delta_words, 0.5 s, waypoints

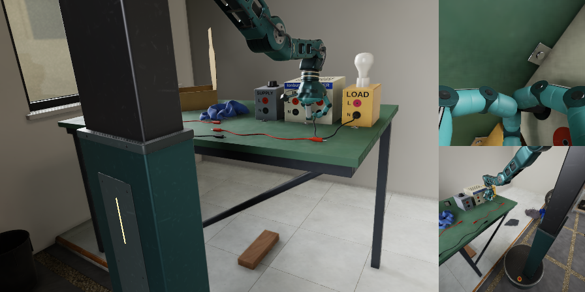R 331 271 1131, 25 90 36, 51 -44 74, 0, tips 0 -4 130, 8 5 139, -8 5 139. Base. Camera 305, -2 30 95, 100 8 0

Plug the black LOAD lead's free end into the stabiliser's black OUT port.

R right 12 up 2 away 17 tipaway 1 tipright 1 open 14t500508494i473485473m527485474 B500500500
